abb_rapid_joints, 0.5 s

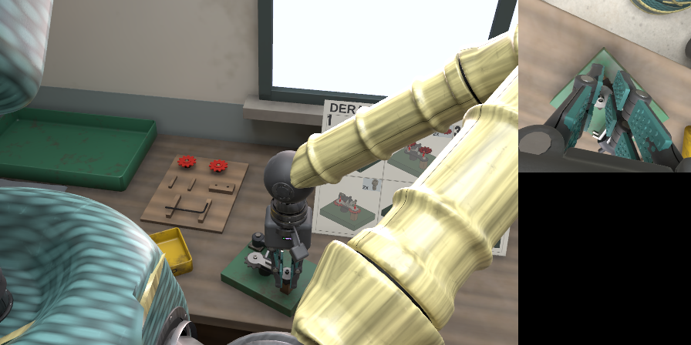R joints 126 39 32 133 -90 -48 76, 524 -191 96, 0 0 -100, -7 100 0, 15. Torso joints 663. Camera -182 -251 897, 77 12 -62, 15 -99 -1
MoveAbsJ [126.0,39.0,31.8,133.1,-90.1,-47.8,75.8], vmax, fine, tool0;
g_MoveTo 14.6;
Set_torso [663.2];

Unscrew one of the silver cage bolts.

MoveAbsJ [125.2,37.7,33.0,132.4,-89.5,-47.7,129.5], vmax, fine, tool0;
g_MoveTo 14.1;
